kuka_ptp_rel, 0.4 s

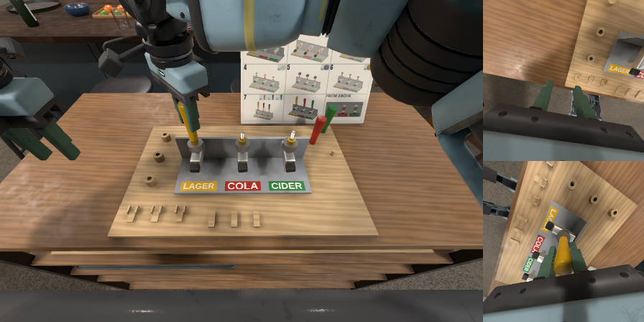R joints 137 -8 -99 64 -65 89 118, 495 106 184, 0 0 -100, 74 67 0, 25. L joints 134 67 -87 120 -73 103 -125, 404 316 191, 0 0 -100, 0 -100 0, 40. Torso joints 416. Base. Head 0 51. Camera 185 0 437, 63 0 -78, 0 -100 0

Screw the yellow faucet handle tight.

R: PTP_REL {A1 2.09, A2 -0.46, A3 -3.43, A4 -0.25, A5 3.96, A6 -1.97, A7 37.03}
R: GRIP(17.4)
